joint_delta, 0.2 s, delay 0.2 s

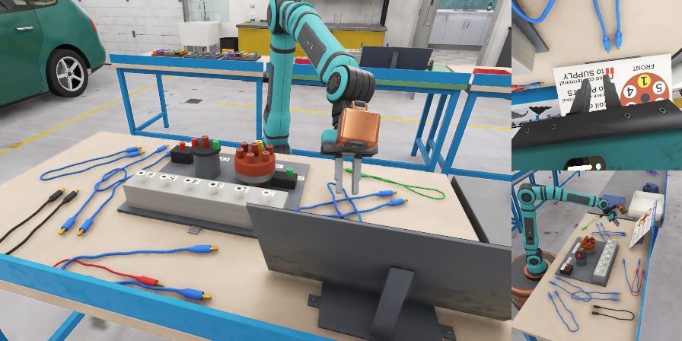R joints -31 3 104 -18 38 28, 725 346 130, 60 14 -79, -23 97 0, 22. Base. Camera 1295 345 485, -81 -29 -50, -34 94 0

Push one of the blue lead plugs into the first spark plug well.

R488557554284293695500
